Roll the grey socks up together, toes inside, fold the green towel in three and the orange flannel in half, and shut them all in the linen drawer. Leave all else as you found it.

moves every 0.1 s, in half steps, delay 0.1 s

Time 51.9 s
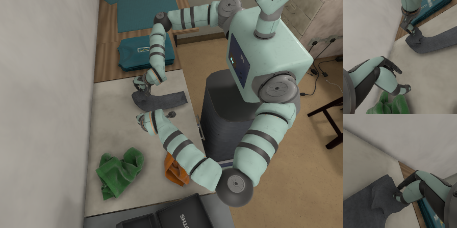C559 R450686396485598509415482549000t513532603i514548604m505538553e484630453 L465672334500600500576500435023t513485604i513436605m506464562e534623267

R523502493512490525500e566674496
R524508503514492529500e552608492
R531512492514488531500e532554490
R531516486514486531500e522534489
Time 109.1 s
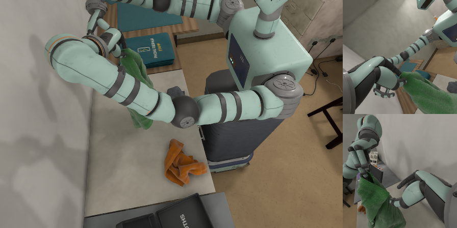C559 R446598371560565454435507425018t513518604i513560605m505536562e483604451 L461589354509591542481543411000t514468603i514455604m506462553e504607313

R526512483511494494500i500502500e498510475
R529512485508496498500
R527510485504498499500
R525506488
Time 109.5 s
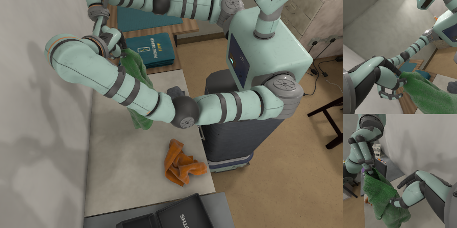C559 R451601367565566463439517423019t513518604i513561605m505536562e483604447 L461589353509590542481543411000t514468603i514455604m506462553e504607313

R520504491
R513502494
hold
hold
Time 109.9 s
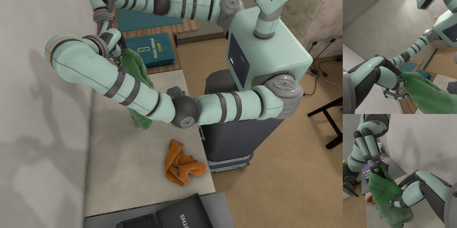C559 R455603365566566463439517423019t513517604i513561605m505536563e483606448 L461589353509590542481543411000t514468603i514455604m506462553e504607313

Rt500503500i500498500
Rt500505500i500495500
hold
Rt500504500i500495500
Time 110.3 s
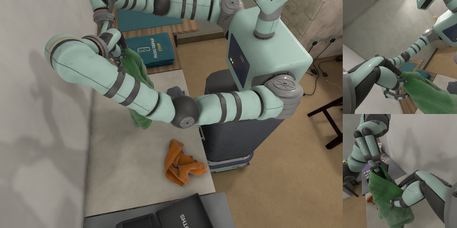C559 R455603365566566463439518423016t513519604i513560605m505536562e483606448 L461589353509590542482543411000t514468603i514455604m506462553e504607313

Rt500504500i500495500
Ri500495500
Rt500503500i500495500
Rt500503500i500495500
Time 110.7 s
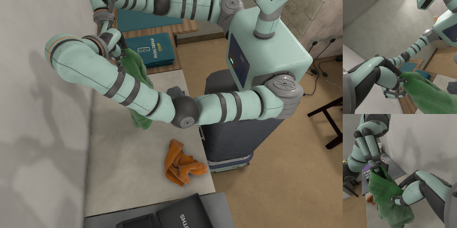C559 R455603365566566463439517423009t513524604i513554605m505536562e483606448 L461589353509590542481543411000t514468603i514455604m506462553e504607313

Rt499504500i500495500
Ri500495500
Rt500504500i501495500
Rt500504500i501494500
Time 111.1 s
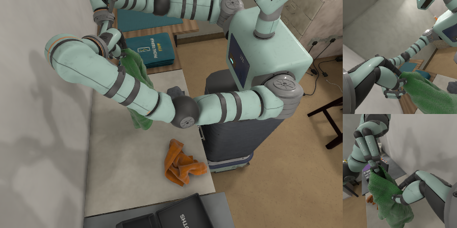C559 R455603365566566463439517423002t513528604i513548606m505536563e483606448 L461589353509590542481543411000t514468603i514455604m506462553e504607313

Rt500504500i501494499
Rt500504500i501494499
Rt500505500i501494498
Rt500506500
Rt500505499i500498499
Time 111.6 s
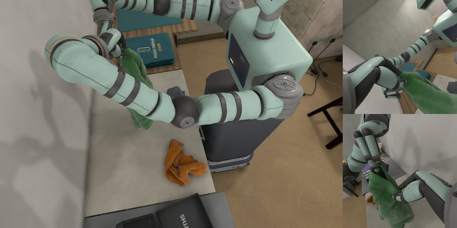C559 R455603365566566463439517423000t513530605i514544606m505536563e483606448 L461589353509590542482543411000t514468603i514455604m506462553e504607313

Rt501508497i501492497m500500499
Rt501513495i502486495m500500497
Rt502516493i503483493
Rt502517494m500500497
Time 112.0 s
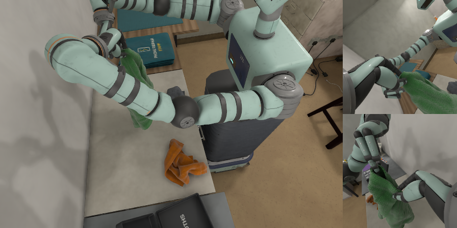C559 R455603365566566463439517423000t512531605i514543606m505536561e483606448 L461589353509590542481543411000t514468603i514455604m506462553e504607313

Rm500500497
hold
Rm500500497
hold
Rm500500497
hold
Rm500500498
Rm500501498
hold
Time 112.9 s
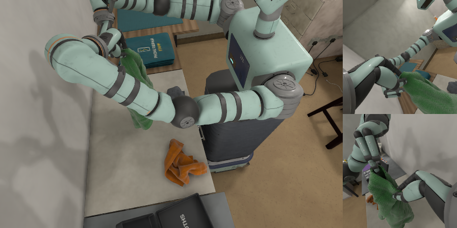C559 R455603365566566463439517423000t513531605i514543605m505537553e483606448 L461589353509590542481543411000t514468603i514455604m506462553e504607313

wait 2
Rm500501500 L504496501500498500500
R503494503501502502500 L504496501499496498500
R502492506500504506500 L502496499497492499500
R501492508498504507500 L500496500497486499500e501504491
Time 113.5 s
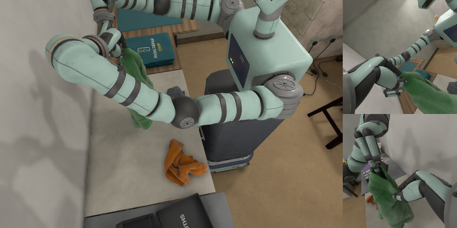C559 R455602365565566463438517423000t513531605i514543605m505538553e483606448 L461589353508591541484542411000t514468603i514455604m506462553e504608313

R499490511499506509500 L498496501499482496500
R497490511501508510500 L496498499499478496500
R496488514500508513500 L496498499499474496500
R497486516500510515500 L494498500498470494500
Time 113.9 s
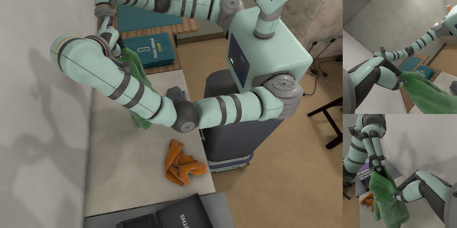C559 R453601367558571459433512426000t513531605i514543605m505538553e483605452 L460589353504591541499541409000t513468603i514455604m506462553e504610311

R497486516500510515500 L492498501498466494500
R495484516501512516500 L490496501498464494500
R493484517501514516500 L489498499499462492500
R493484517501514516500 L489498499499462492500e500518500
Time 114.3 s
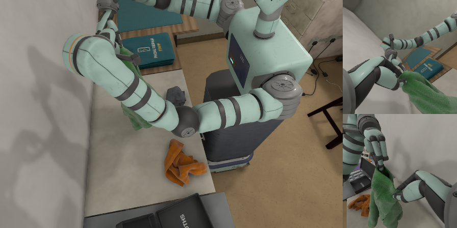C559 R451598371545577455426504433000t513531605i514543605m505538553e484604457 L457589353498592540525539411000t513468603i514455604m506462553e504614309

R492484515501514516500 L489498499500462494500e499516503
R492484515503514516500 L490498501502462493500
R492484513503514516500 L490498501502464493500
R493486511503514516500 L489498499501464491500
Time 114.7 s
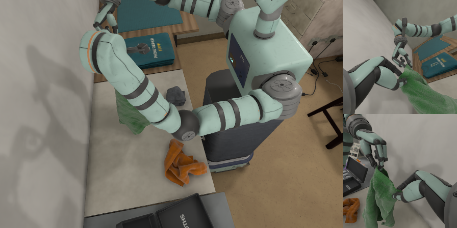C559 R448596374530583452420495441000t512531605i514543605m505538553e485602461 L453589353492592539552537423000t513468603i514455604m506462553e505618308

R491486511503514516500 L487498498502462493500
R490486509503514516500 L487498500504462492500
R490486509505514515500 L487498500504464492500e499506503
R490486509505516515500 L489498499505464494500e499506503
